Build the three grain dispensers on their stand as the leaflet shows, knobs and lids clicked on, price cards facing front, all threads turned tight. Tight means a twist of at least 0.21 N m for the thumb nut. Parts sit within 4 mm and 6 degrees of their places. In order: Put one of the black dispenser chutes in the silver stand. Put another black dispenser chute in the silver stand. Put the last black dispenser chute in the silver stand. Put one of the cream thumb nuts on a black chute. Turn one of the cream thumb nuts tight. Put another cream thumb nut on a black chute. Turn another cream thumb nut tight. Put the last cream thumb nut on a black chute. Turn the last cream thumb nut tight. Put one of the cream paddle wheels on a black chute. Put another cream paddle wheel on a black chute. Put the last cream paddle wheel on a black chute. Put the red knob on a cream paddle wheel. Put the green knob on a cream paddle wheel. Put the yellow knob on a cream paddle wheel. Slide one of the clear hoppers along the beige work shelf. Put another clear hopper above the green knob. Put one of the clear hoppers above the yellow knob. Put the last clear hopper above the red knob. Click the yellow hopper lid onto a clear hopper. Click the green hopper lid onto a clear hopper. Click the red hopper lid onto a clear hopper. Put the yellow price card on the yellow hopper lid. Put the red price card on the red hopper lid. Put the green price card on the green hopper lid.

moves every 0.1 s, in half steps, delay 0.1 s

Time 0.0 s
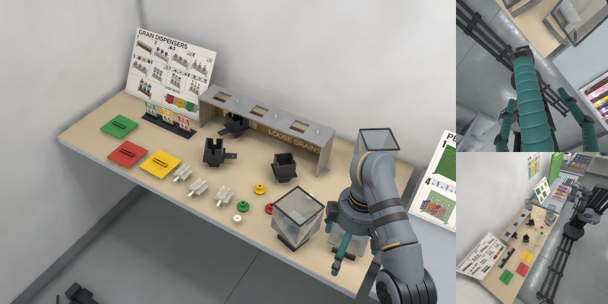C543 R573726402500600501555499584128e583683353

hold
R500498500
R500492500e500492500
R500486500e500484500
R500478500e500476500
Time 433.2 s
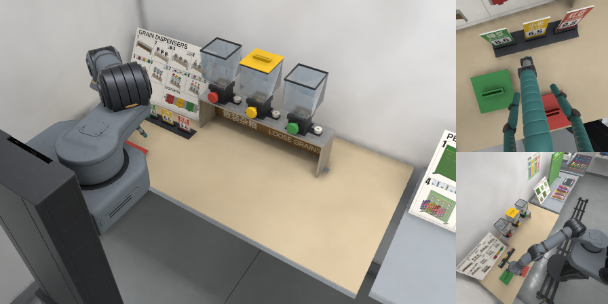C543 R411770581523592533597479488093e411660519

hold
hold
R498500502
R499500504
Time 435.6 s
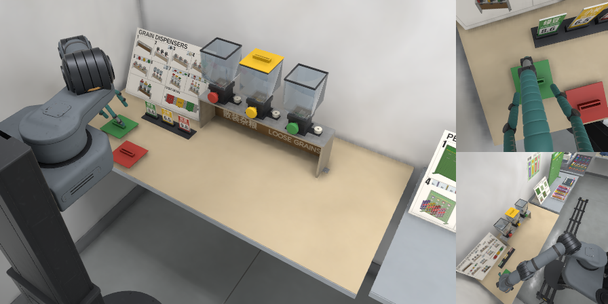C543 R386770598523592533597480488093e386661536

hold
R503516505
R507532509502500502500
R506538511
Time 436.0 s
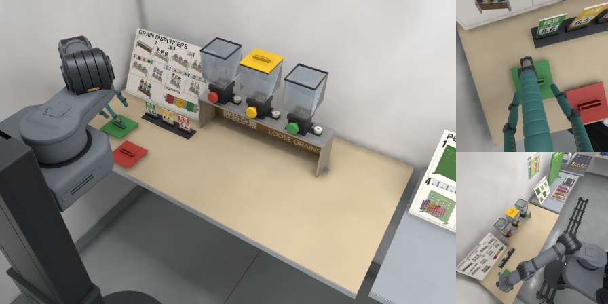C543 R386771599523592533597480488093e386662536

R506532511
R503518507
hold
hold
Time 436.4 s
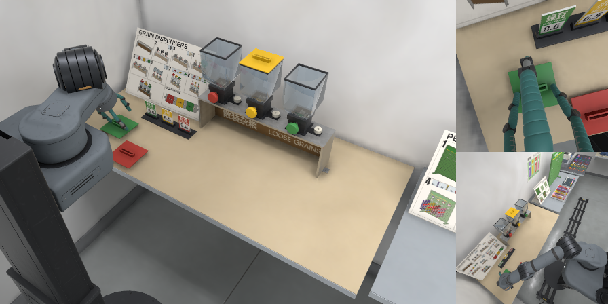C543 R387778601522592533597481488093e386669536

R502500500500500500460
R500500500500500500460
R498500500500500500460
R500500500500500500460
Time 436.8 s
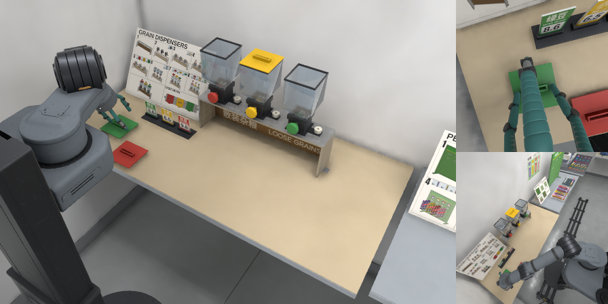C543 R388777601522592534597481488087e386669536

R500500500500500500460
R500500500500500500490
R500500500500500500490
R500500500500500500490
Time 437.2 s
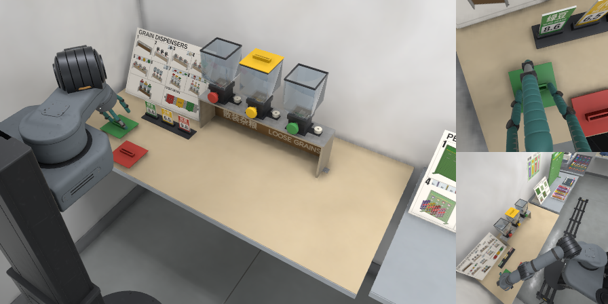C543 R387777601522592534597481488077e386669536

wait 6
R502500500
hold
hold
hold
R509472495
R520446491
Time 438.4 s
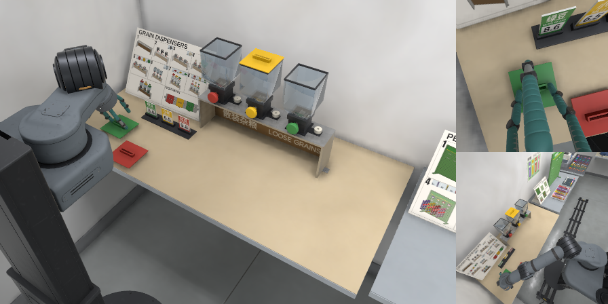C543 R388777601522592534597481488077e386669536

R543434484
R564436475
R575434469
R578434467
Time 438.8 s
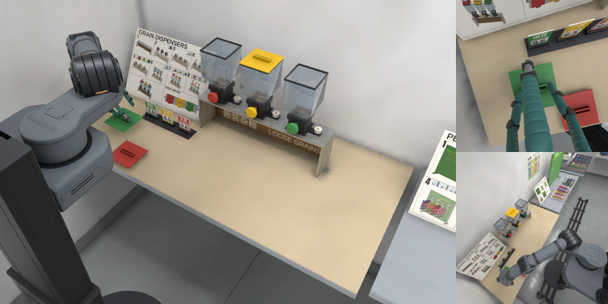C543 R396765597522591535597481488077e395655534

R578434467
R577434469
R579434469
R580434467
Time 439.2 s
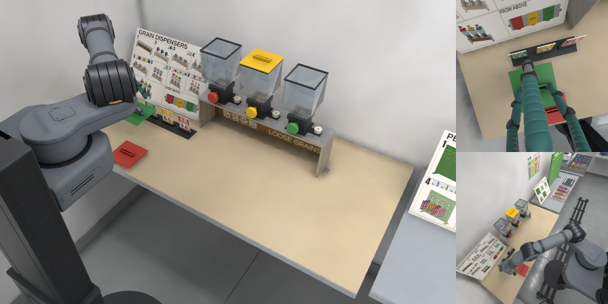C543 R414749590522591535598481489077e412635526

R580434467498500498500
R578434467
R577434469498500500500
R577434469
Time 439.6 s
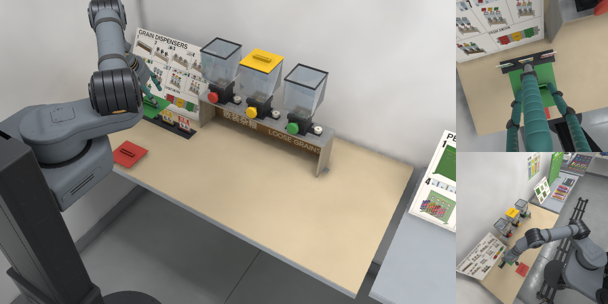C543 R429736583522591535597480489077e421624521

R580434467498500500500
R578434467
R578434467
R577434469
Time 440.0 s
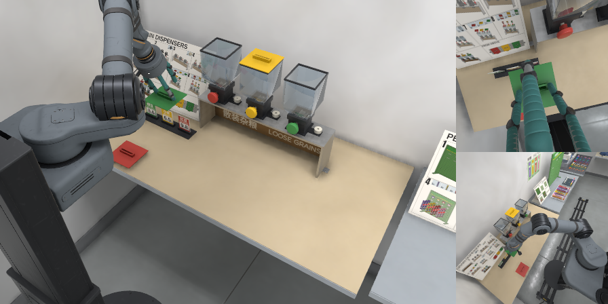C543 R448720575522591535598480490077e435606511

R579434469
R579434469498500500500
R578434467
R575436469
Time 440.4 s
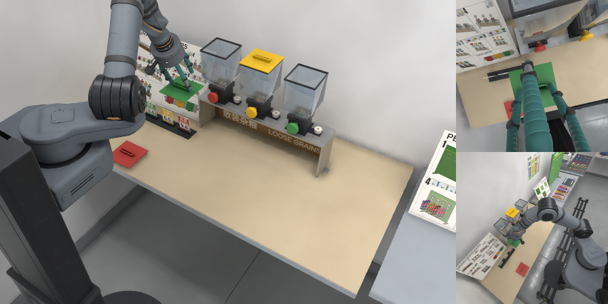C543 R463707569522591534598480490077e443595505

R575436469
R575434471
R575434471
R575436469
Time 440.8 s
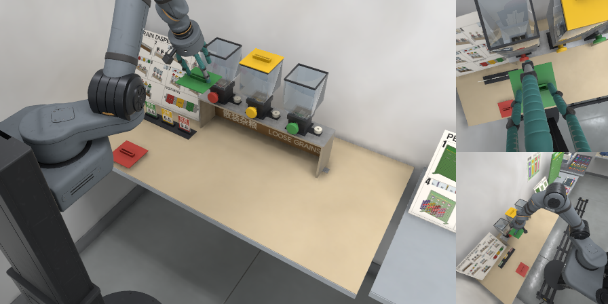C543 R480693562522591534597480490077e450584496

R575438471
R567442474
R539466486
R513490496498498498500
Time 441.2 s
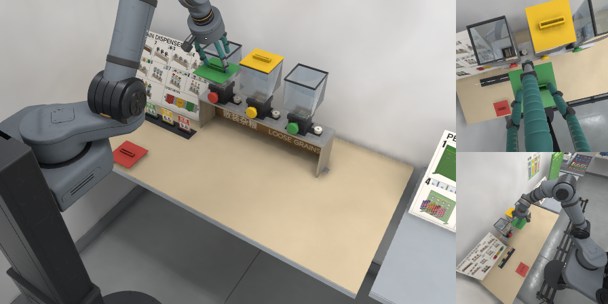C543 R496679555523591534597480489077e456580486

hold
R500500502500500500500
hold
hold
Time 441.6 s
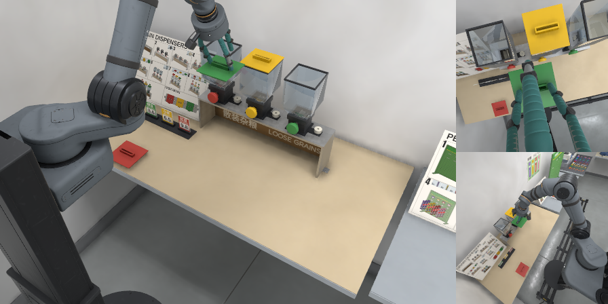C543 R497678555523591533597479490077e457580486

hold
hold
B500497500
B500488500
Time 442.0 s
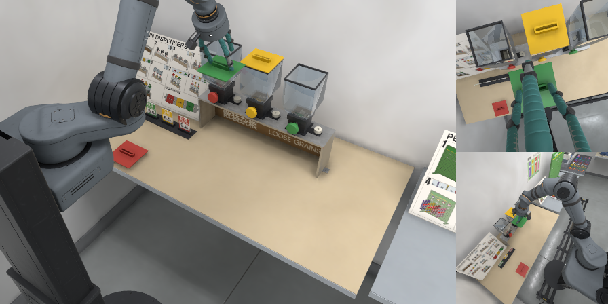C543 R498678555523591534597480490077e457580486

B501474500
B501461500
B500451500
B500444500
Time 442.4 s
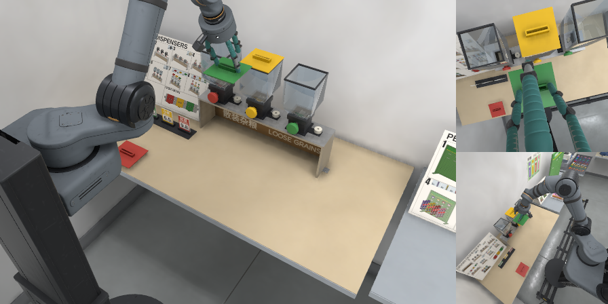C543 R505678550523591533597479490077e465580480

B500440500
B501438500
R500500500 B501441500
B500446500
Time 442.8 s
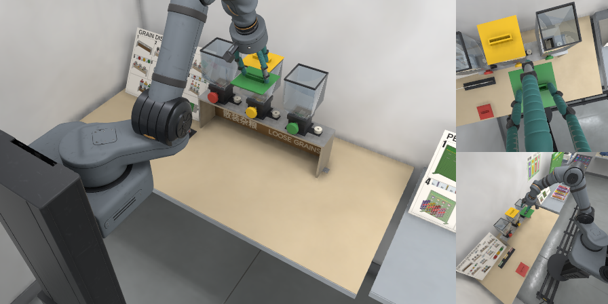C543 R527677535523591534597479490077e487580466

B500454500
B500464500
B501476500
B501489500
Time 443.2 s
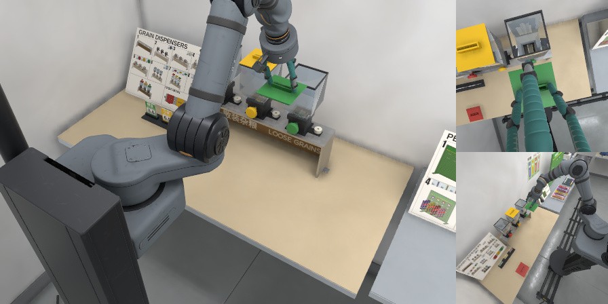C543 R545678523522591534597480490077e505580454

hold
hold
hold
hold
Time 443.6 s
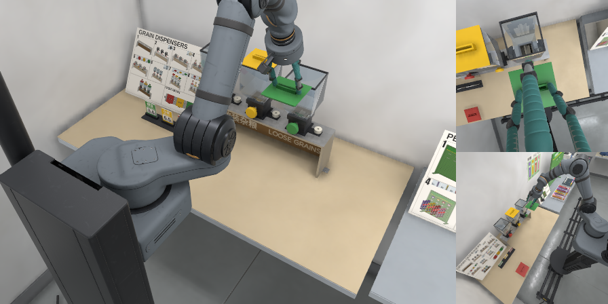C543 R547678523523591534597480490077e507580453

hold
hold
hold
hold
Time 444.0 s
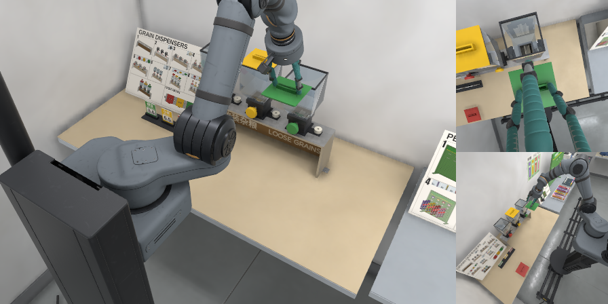C543 R548678522523591534597480490077e507580453

hold
R517500525
R533500551
R543502567
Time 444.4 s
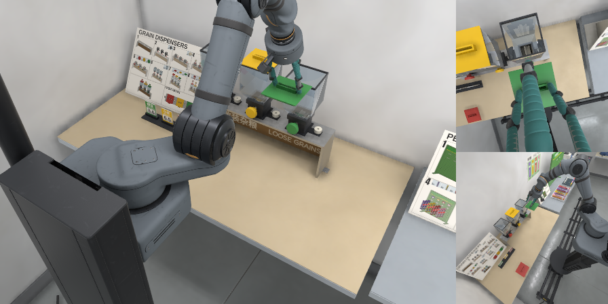C543 R549677524523591534597479490077e508581455

R544502571
R546500570502498498500
R547498568
R543498565
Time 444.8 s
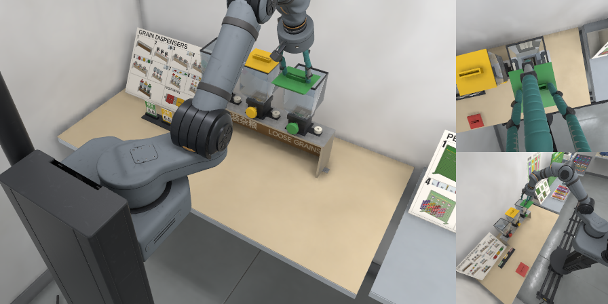C543 R558678539522592533598480491077e513590467

R539500562
R531500549502500498500
R521500534
R512508516
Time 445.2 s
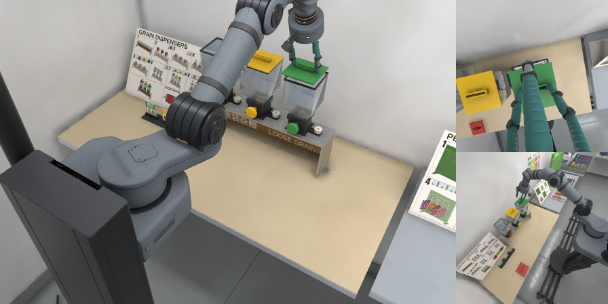C543 R567678551521592533598481491077e517603479

R504520503502500498500
R500528500
R500526500
R500516500
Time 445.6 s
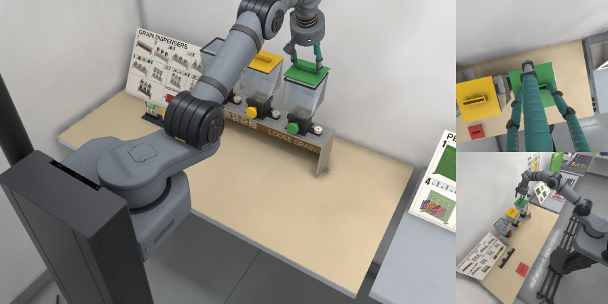C543 R568683553522591534598480491077e519607480

hold
hold
hold
R500506502
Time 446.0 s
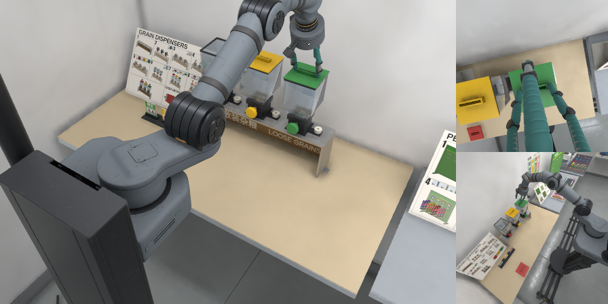C543 R568684553522591535598480491077e519607480

R502510502
R501516504
R503522505
R503526505
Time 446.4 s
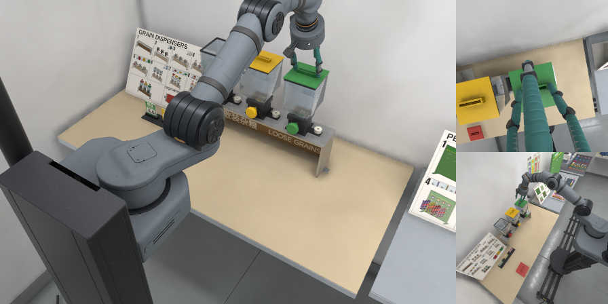C543 R568684553522591535598480491077e519608481

R505532507
hold
hold
hold
R503524505
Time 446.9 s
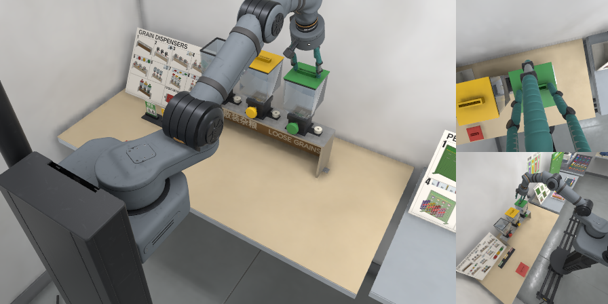C543 R568684553522591535597480491077e519608481

R501518504
R502510502
R502504502
R500498500
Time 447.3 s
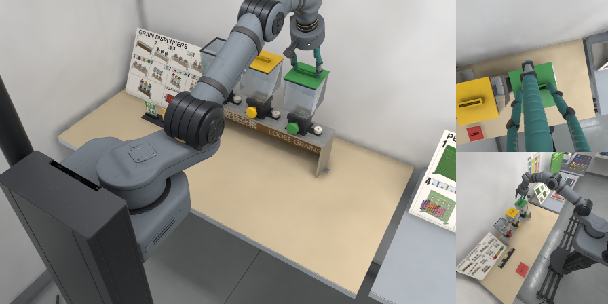C543 R568684554522591535598480491077e519608481

R498492500
R498492498
hold
hold
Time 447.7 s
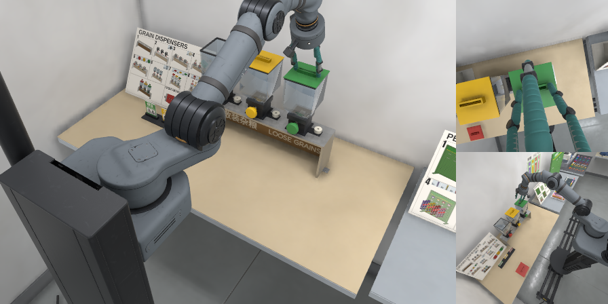C543 R568684553522591534598480491077e519607480

R500496500
hold
hold
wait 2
R498502500
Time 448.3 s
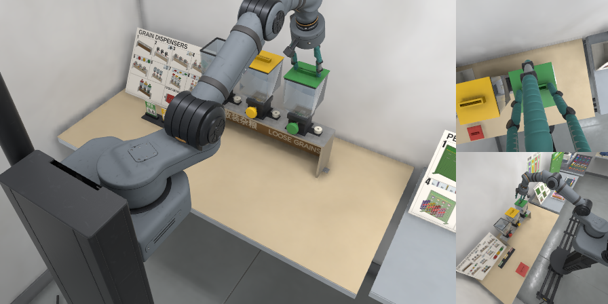C543 R568684554522591534598480491077e519607480

R500506500
hold
hold
R498500498500500500513
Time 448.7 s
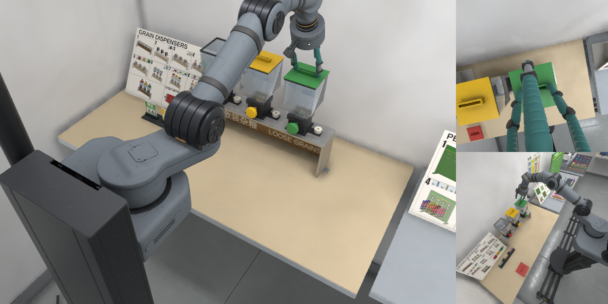C543 R568684554522591534598480491077e519607480

hold
hold
hold
hold
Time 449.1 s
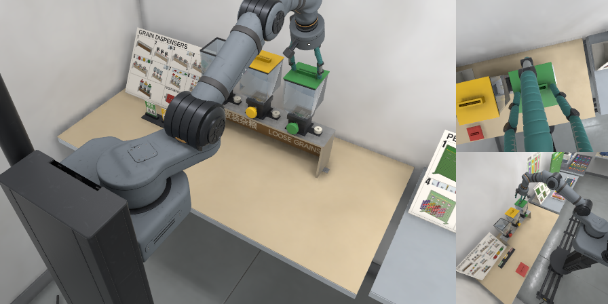C543 R568684553522591535598480491090e519607480

hold
R498476498
R495454491
R482460471500500500503
R466482446
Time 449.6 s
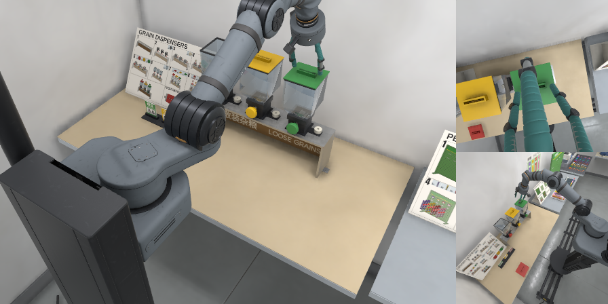C543 R568679553522591535598480491090e518604479

R451494422
R441500408
R428508412
R418520425e464456442
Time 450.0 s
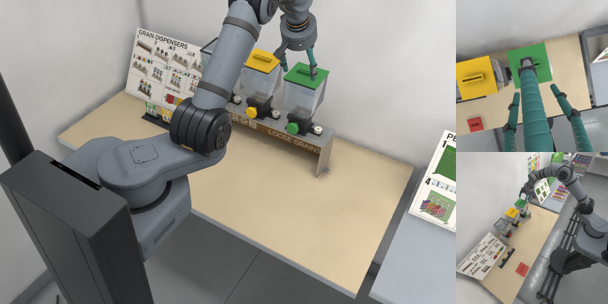C543 R558677538523591535597479491093e512588465

R409534448
R405546470
R402554493496500501500
R402560510
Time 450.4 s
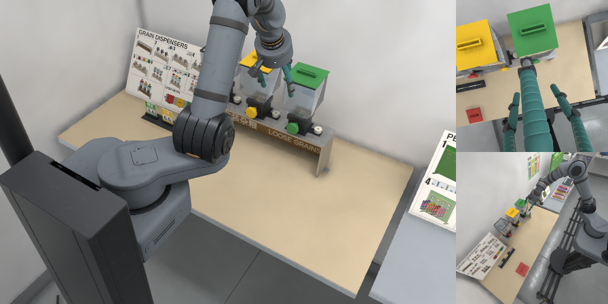C543 R539683526522591536597479491093e503580457

R400564518
R402562520e458534536
R404562518
R404562518
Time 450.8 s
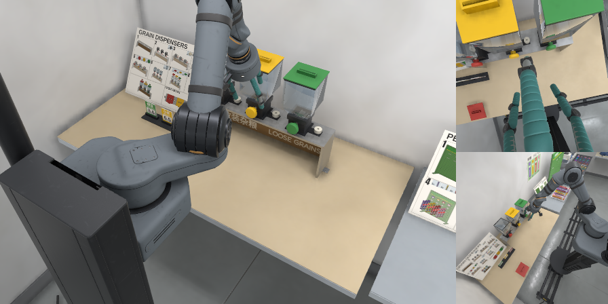C543 R514698530522591534598480492093e491588468

R402562522
R401562524
R404562522
R404558520502498500500
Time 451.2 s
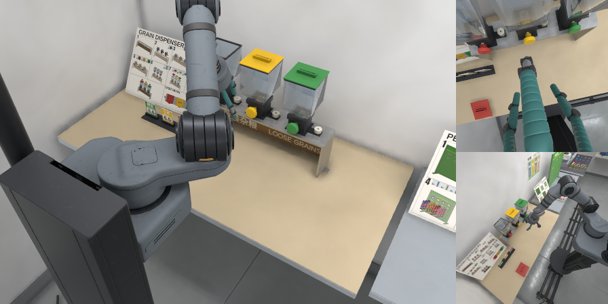C543 R495711534522592534598480491093e482597473

R404560522
R404560522
R401560524
R401562524
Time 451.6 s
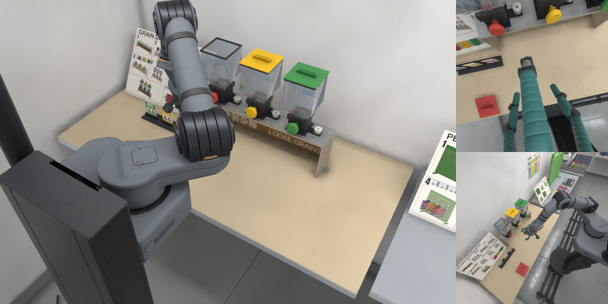C543 R474724539522591534598480492093e468610480

R404562522
R402560522
R402560522
R402562522
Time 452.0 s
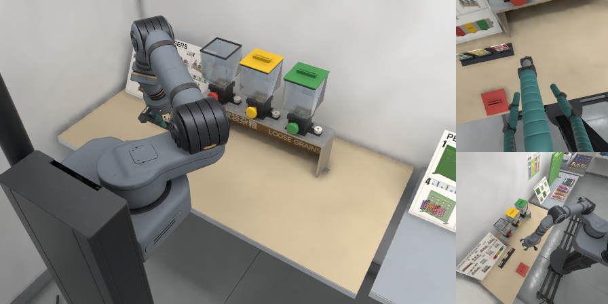C543 R452738544522592534598480492093e452624487

R404560522
R404560522
R401560524
R401560524500498500500
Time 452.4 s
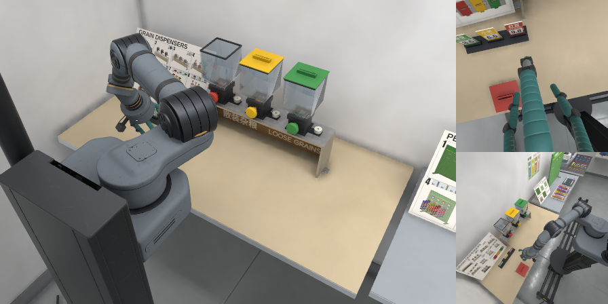C543 R431751549522592534598480492093e436639492

R404560522
R408558521
R420548518
R439536515
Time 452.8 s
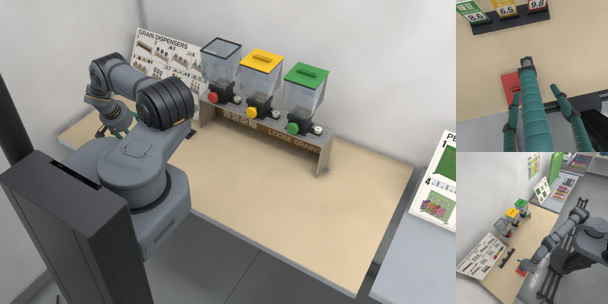C543 R410765554522592533598479492093e419655497

R466520509
hold
hold
hold
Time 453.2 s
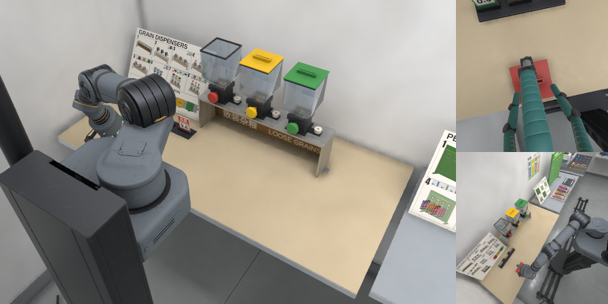C543 R402770555522592533598479492093e412662497

hold
hold
hold
R499516508500500502500
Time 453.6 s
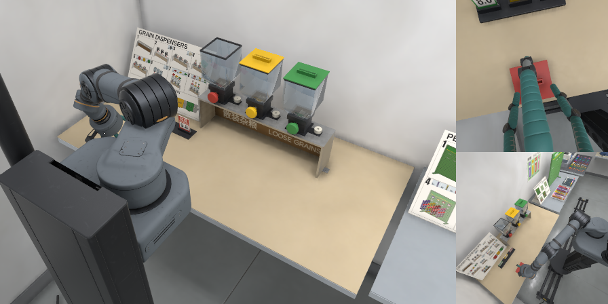C543 R402770556522592534598480493093e413662497

R498532514502500502500
R502538514
R504534513
R505520507
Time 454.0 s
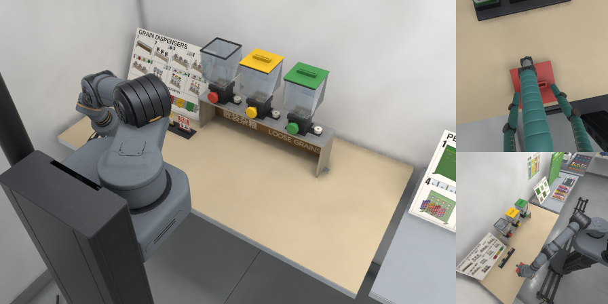C543 R402775558521592534598481492093e412668497

hold
hold
R500500500500500500460
R500500500500500500460
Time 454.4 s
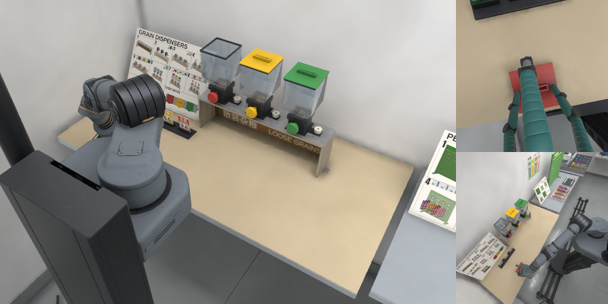C543 R403778559521592534598481492093e412671497

R500500500500500500460
R500500500500500500460
R500500500500500500460
R500500500500500500490
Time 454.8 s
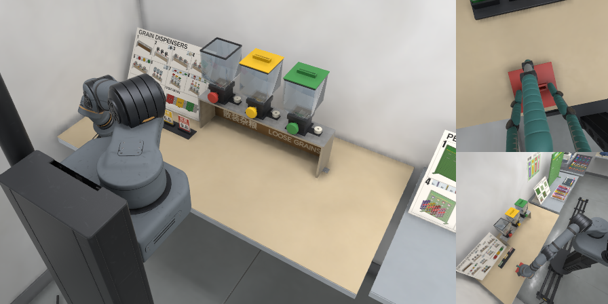C543 R403778559521592534598481492078e412671497

R500500500500500500490
R500500500500500500490
hold
hold
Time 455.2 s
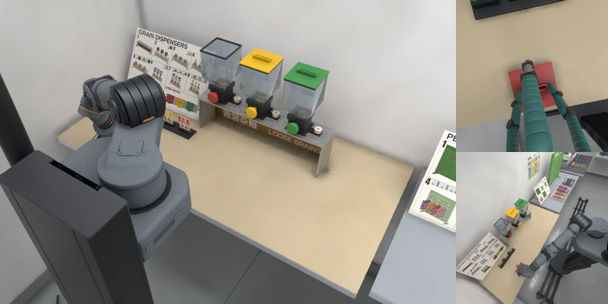C543 R402778559521592534598481492077e412671497

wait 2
R508474501
R520448499
R548438491
R571440484
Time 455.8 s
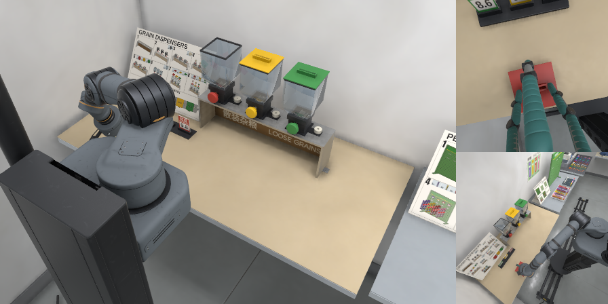C543 R405771559521591535598481493077e414665497

R582440482
R586438482498502500500
R586438482
R586440482
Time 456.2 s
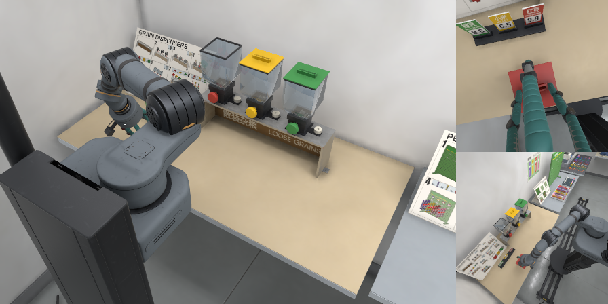C543 R423757555520591535598481492077e429649496

R588440483
R588438483
R588438481
R588438481498502498500
